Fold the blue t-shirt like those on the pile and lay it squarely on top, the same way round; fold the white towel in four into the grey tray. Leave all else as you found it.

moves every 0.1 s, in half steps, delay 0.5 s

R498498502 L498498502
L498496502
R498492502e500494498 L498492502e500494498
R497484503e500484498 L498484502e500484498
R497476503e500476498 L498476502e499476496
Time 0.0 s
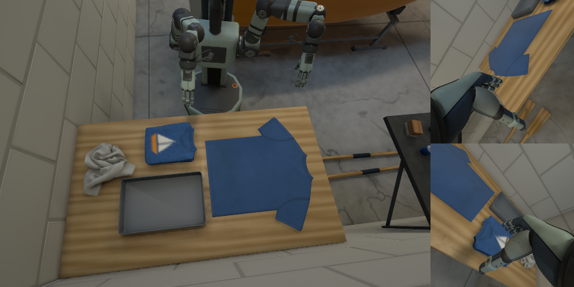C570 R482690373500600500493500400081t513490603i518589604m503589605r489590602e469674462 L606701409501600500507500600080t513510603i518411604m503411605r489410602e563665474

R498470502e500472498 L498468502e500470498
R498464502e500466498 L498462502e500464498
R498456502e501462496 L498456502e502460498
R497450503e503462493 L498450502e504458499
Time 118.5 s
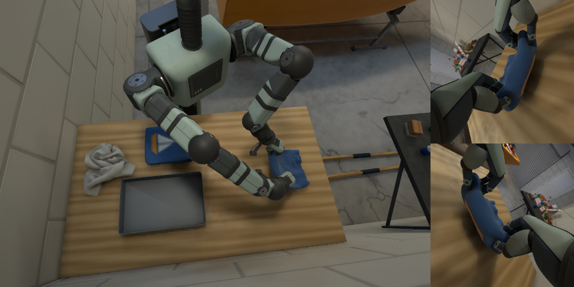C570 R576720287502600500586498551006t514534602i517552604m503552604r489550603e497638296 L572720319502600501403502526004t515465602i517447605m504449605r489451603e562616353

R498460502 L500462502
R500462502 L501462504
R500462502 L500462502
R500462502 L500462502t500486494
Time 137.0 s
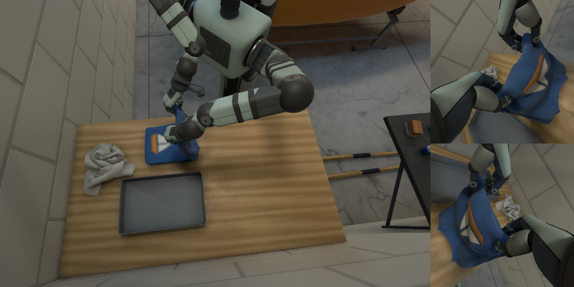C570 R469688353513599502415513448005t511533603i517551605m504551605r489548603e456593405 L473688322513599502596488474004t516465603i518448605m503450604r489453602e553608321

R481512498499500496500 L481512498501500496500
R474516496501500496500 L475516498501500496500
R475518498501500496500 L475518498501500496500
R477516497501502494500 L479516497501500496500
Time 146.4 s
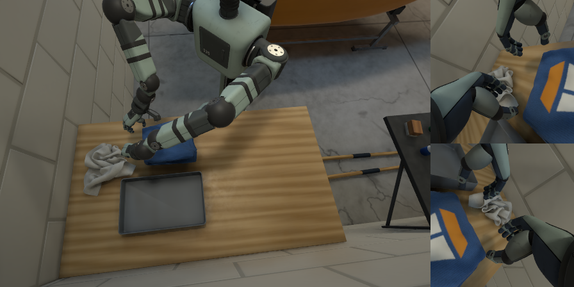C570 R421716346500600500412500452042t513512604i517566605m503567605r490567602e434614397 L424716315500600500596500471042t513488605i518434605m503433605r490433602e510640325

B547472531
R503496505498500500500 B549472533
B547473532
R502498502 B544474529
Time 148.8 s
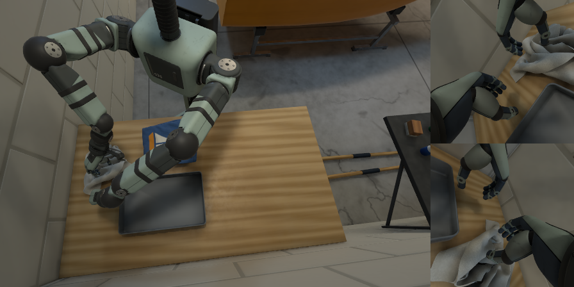C570 R391716300500600500426500433042t513512604i517566605m503567605r490567602e392614353 L402716270500600500600500493042t513488605i518434605m503433605r490433602e483640299

R462492478500470500500t500505500i500498500 L516504554500476500500
R481500461500468500500t500501500m500499500r500499500 L493516551500478500500
R490506455498466500500t500503500i500498500m500499500r500499500 L482522549500478498500e463514507
R489508453498466500500t499500500m500498500r500498500 L481522550502478498500
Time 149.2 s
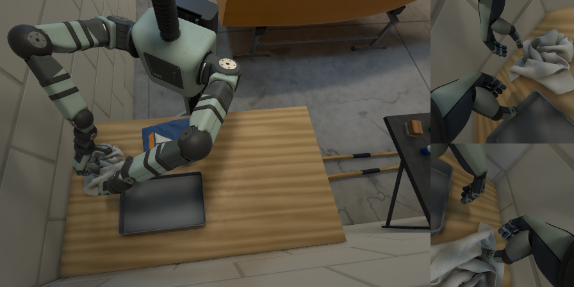C570 R380713299500600500440500420041t513513604i517566605m503566605r490566602e381612361 L409715281500600500599500512042t513488605i518434605m503433605r490433602e494631297

R492506455500468500500t500504500i500498500m500499500 L481522552502480500500
R494506456500468500500t500501500i500499500m500499500 L482524547500480500500
R499512467496476501500m500499500 L489532531498488502500
R501518479494486501500r500499500 L493540514497496505500t500499500i500501500m500501500r500501500
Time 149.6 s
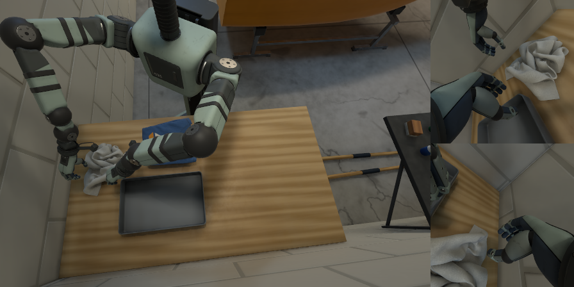C570 R372711294500600500460500408037t513515605i517564605m503565605r490565602e374613366 L413715292499600500595501531042t513488605i518434605m503433605r490433602e495628297

R505522485496492501500 L499546504
R505520485496492501500 L500542502498500502500
R504512491 L500526502498500502500
hold
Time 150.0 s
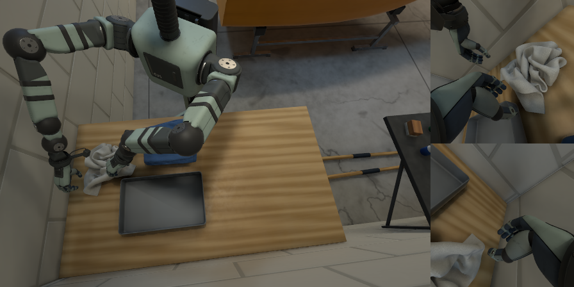C570 R370713284500600500483500401034t513517605i517562605m503564605r490564602e373619363 L408721302500600500589500545042t513488605i518434605m503433605r490433602e486631300

R503498503
hold
hold
hold
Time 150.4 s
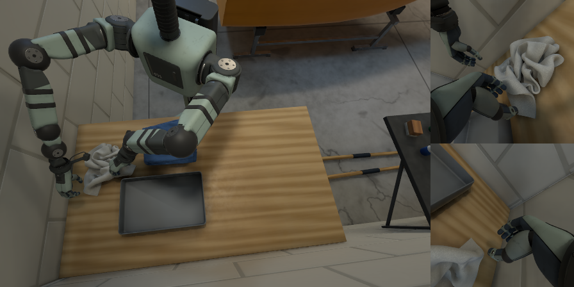C570 R370717280500600498491498400034t513517605i517562605m503563605r490563602e372624360 L407729303498600499588502547041t513487605i517434605m503434605r490434602e482637300

R502498500 L502498500
L502498500
L502498500
hold
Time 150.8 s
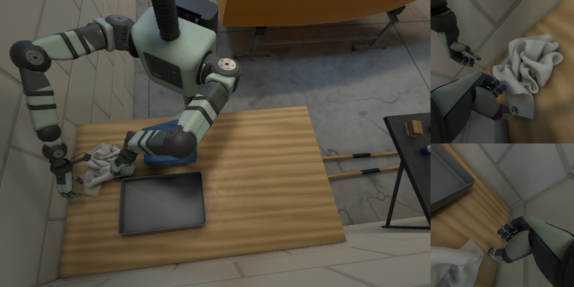C570 R370718279500600497493497400034t513517605i517562605m503563605r490563602e372625360 L407731304497600498588503547040t513487605i517434605m503434605r490434602e482638300

hold
L511506504t500498500i500501500r500503500
L520514508t500494499i500504499m500502499r500506500
L525516511500500502500t500497500i500503500m500503500r500503500
L523516509t500495500i500503500m500502500r500504500
L515520505t501489498i500506499m500503500r500504500
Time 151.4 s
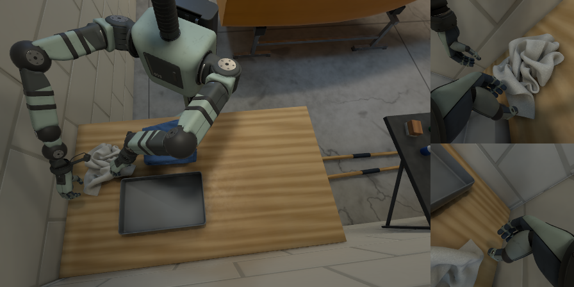C570 R370718279500600497493497400034t513517605i517562605m503563605r490563602e372625360 L407731303497600498588503547040t513487605i517434605m503434605r490434602e482638300

L507522503t500501500i501500500m501500500r500499500
L502524502i500499500m500501500
L500524502t499506501
L491518498
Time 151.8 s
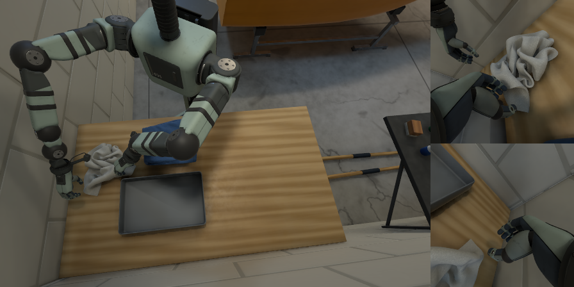C570 R370718279500600497493497400034t513517605i517562605m503563605r490563602e372625360 L410734304497600499588504547034t513483604i517437605m503436605r490438602e484640299

L484512493
R502498502 L489506496
hold
hold
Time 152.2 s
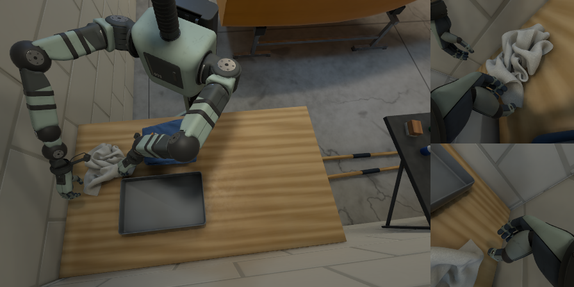C570 R370718279500600497493497400034t513517605i517562605m503563605r490563602e372625360 L411739305497600499588504547032t513482604i518438605m504437605r490438603e484643298

hold
L502500502
L502502502
L502504500
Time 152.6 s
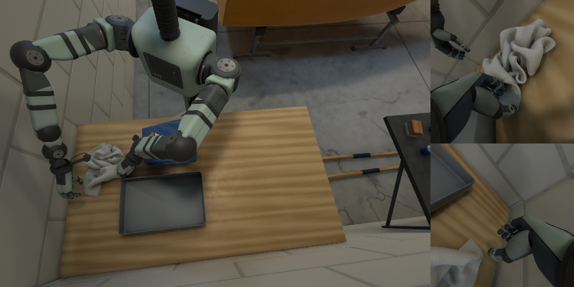C570 R370719279500600497493497400034t513517605i517562605m503563605r490563602e372625360 L409741304497600499588504547033t513483605i517438605m503438605r490437603e482646299

hold
L502502502
L502504502
hold
L502504502
Li500499501
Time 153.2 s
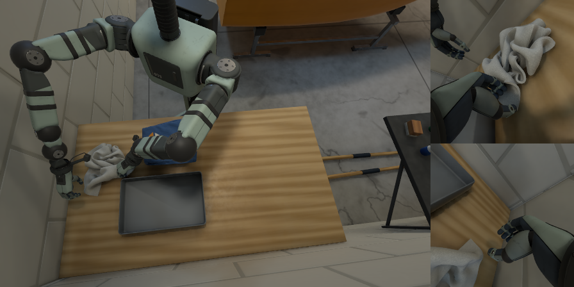C570 R370718279500600497493497400034t513517605i517562605m503563605r490563602e372625360 L409742304496600499588504547033t513484605i517438605m503438605r490437603e482646299

Lm500499501
L502504502t500498500r500503500
Lt500493499i500503499m500501500r500506500
L502506502t501488498i500506499m500503500
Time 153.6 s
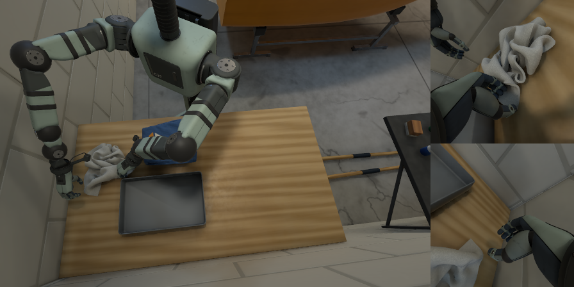C570 R370718279500600497493497400034t513517605i517562605m503563605r490563602e372625360 L409742304496600498588504547033t513484605i517438605m503438605r490437603e481646299

hold
L503504503t501487497i500507498m500504499r500503500
Li500506499m500504500r500503500
L505506503t500491497i500506498m500505499
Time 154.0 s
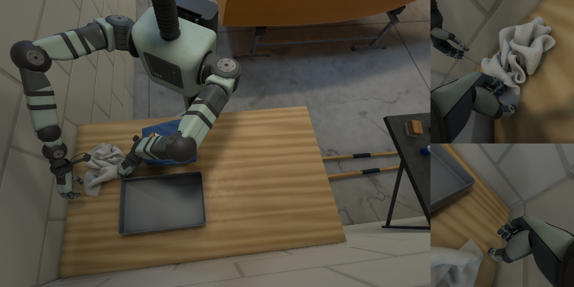C570 R370718279500600497493497400034t513517605i517562605m503563605r490563602e372625360 L409743304496600498588504547032t513483605i517438606m503438605r490438603e481647299

Li500504499r500502500
Lt500498500i500502500m500503500r500503500
Lt500503502i500499501
Lt500499500i500502500m500502501
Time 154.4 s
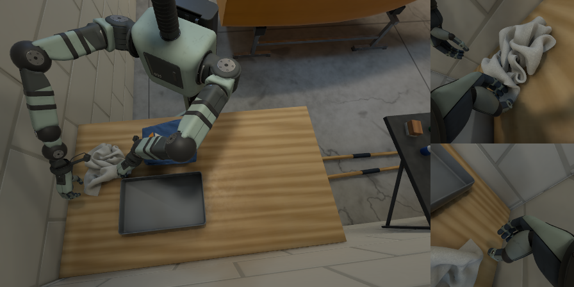C570 R370719279500600497493497400034t513517605i517562605m503563605r490563602e372625360 L408743303496600498588504547017t514472603i517444605m503440604r490443603e481647299

L505506503t500499500m500503501r500502500
Lt500495498i500504499m500504500
Lt500495498i500504499
Lm500503500r500502500
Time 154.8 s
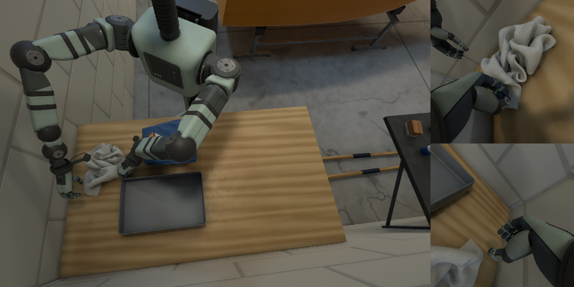C570 R370718279500600497493497400034t513517605i517562605m503563605r490563602e372625360 L408743303496600498588504547004t514464600i517449603m503445603r490447603e481647299

Lt501496499
Li500503499
Lm500502500r500501500
L502498502500500500500t499510504i500497502m500499502r500499500
Li500499502m500501502r500499500
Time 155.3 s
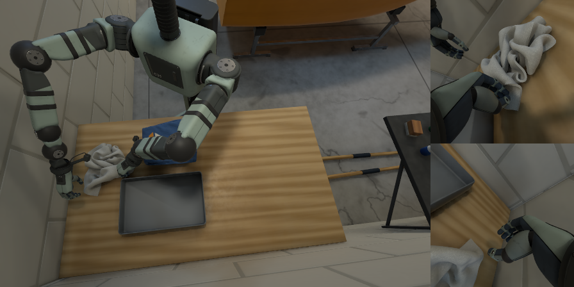C570 R370718279500600497493497400034t513517605i517562605m503563605r490563602e372625360 L408743303496600498588505547000t514461600i517452603m503448603r490449603e481647299

Lt499509504i500499502m500501502
L502502502t500499500i500499500m500498501r500502500
Lt501490497i500503498m500501500r500503500
Lt501487496i500505498r500504500
Lt501491497i500504499
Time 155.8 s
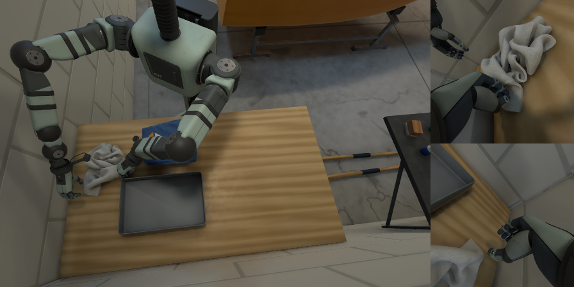C570 R370718279500600497493497400034t513517605i517562605m503563605r490563602e372625360 L408743303496600498588505547000t514461601i518452603m503450603r490451603e481647300

hold
Lt500511503i500498501m500499502r500497500
L505500503t500510503
L505492503500496500500i500499501m500500502
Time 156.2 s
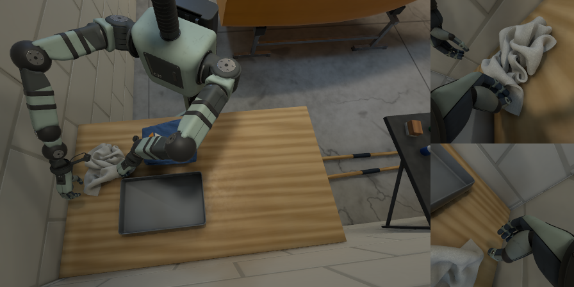C570 R370718279500600497493497400034t513517605i517562605m503563605r490563602e372625360 L408743303496600498588505547000t513463602i518452604m503450604r490452603e481647300

L507482503500492500500t500507501i500497501m500498501r500497500
L507476503502490500500m500497500r500497500
L505472503502490500500t500502500i500499500m500498500r500498500
L505472505500490498500t500504500i500496500m500496500r500496500
L505474505500490498500t500502500i500498500m500499500r500499500
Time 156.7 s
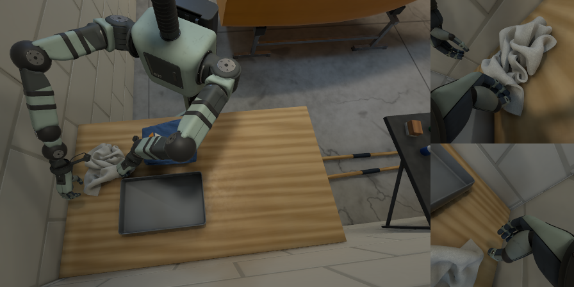C570 R370718279500600497493497400034t513517605i517562605m503563605r490563602e372625360 L408743303496600498588505547002t513466603i518452605m503451605r490452603e481647300

L504482507500482500500t500505500i500495500m500496500r500496500
L504490509500474500500t500501500i500499500m500499500r500499500
L505494511500472500500t500504500i500496500m500496500r500495500
L505494511500470500500t500501500i500499500m500499500r500498500
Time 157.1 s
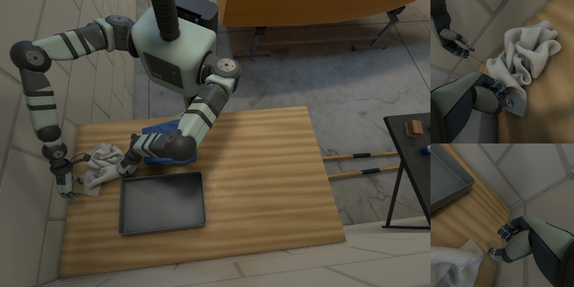C570 R370718279500600497493497400034t513517605i517562605m503563605r490563602e372625360 L409738304496600498585504552011t513472604i518449606m503448605r490449603e481644300

L505496511498470500500t500505500i500496500m500496500r500495500
L502494510498470500500t500501500i500499500m500499500r500499500
L502494510500470500500t500504500i500496500m500496500r500496500
L505494511500470500500t500501500i500499500m500499500r500500499e470518519
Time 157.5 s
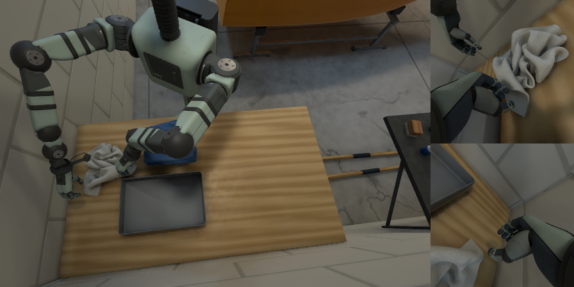C570 R370718279500600497493497400034t513517605i517562605m503563605r490563602e372625360 L410735305497600498579504561017t513475604i518446606m503446606r490446603e479642301

L505496511498470500500t500504501i500496500m500496500r500496499e468518524
L505496511498470500500t500501501i500499500m500499500r500499500
L502500510500472500500t500504500i500496500m500496500r500496500e467508528
L500506508498474500500t500500499i499500500m500500499r500500501e465502535
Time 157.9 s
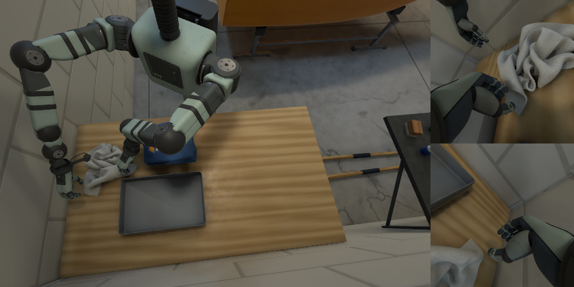C570 R370718279500600497493497400034t513517605i517562605m503563605r490563602e372625360 L410734307497600497562504579024t513479604i518443606m503442606r490441603e472643305

L499510506498476500500t500504500i500497500m500497500r500497500e461498538
L499510506498478500500t500501500i500500499m501500500r500499500e465498537
L501508504498478500500t500504500i500496500m500496500r500496500e472504531
L501510504498478500500t500506500i500493500m500493500r500494500e477516526
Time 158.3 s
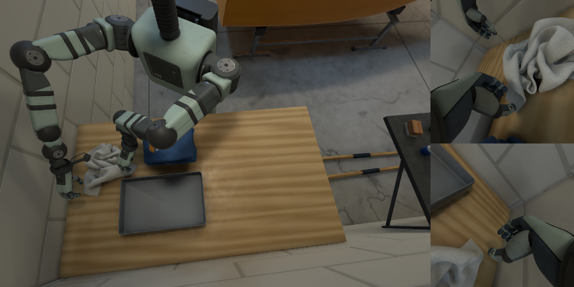C570 R370718279500600497493497400034t513517605i517562605m503563605r490563602e372625360 L411733309498600496543505590029t512482605i518440606m503439606r490439602e466646310

L501516504500486500500t500506500r500494500
L500524502
L502526502
L502522502
